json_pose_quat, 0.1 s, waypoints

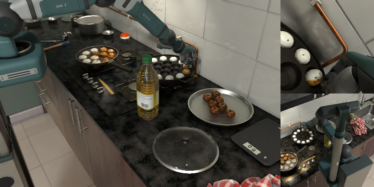R 825 34 78, 20 -14 -97, 96 22 17, 0, tips 21 44 80, 17 48 124, 6 44 74. Base. Camera 95 -955 708, 35 76 -55, 90 -43 -3
{"arm": {"position": [0.825, 0.034, 0.078], "rotation": [0.123, 0.623, 0.773, 0.010], "gripper": 0.000, "thumb": [0.021, 0.044, 0.080], "index": [0.017, 0.048, 0.124], "middle": [0.006, 0.044, 0.074]}, "base": [0.000, 0.000, 0.000]}

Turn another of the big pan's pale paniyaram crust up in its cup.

{"arm": {"position": [0.814, 0.069, 0.094], "rotation": [0.124, 0.621, 0.774, 0.009], "index": [0.017, 0.048, 0.125], "middle": [0.006, 0.043, 0.075]}}
